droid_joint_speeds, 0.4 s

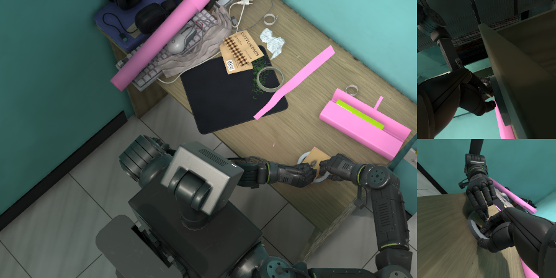R joints 62 46 -78 91 121 -58 -74, 469 -95 766, -5 27 -96, -16 95 27, 10, tips 13 27 104, 20 49 105, 6 49 105, -9 34 51, -18 34 47. L joints 11 24 -55 121 -16 -33 -30, 444 -50 777, 93 -8 -37, 1 98 -19, 7, tips 13 -25 104, 13 -54 105, 6 -36 61, -8 -34 54, -18 -33 49. Torso joints 604. Camera -138 -296 2359, 25 31 -92, 71 -70 -4

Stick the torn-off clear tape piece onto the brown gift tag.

[0.00, 0.00, 0.00, 0.00, 0.00, 0.00, 0.00, 1.00, 0.000, 0.000, 0.000, 0.000, 0.000, 0.000, 0.000, 0.000, 0.000, 0.000, 0.000, 0.000, 0.000, 0.000, 0.000, -0.03, -0.02, 0.00, -0.05, -0.04, 0.05, 0.01, 0.97, 0.000, -0.006, 0.000, 0.000, 0.004, 0.000, 0.000, 0.000, -0.003, 0.000, 0.000, -0.004, 0.001, -0.001, -0.002, 0.000]
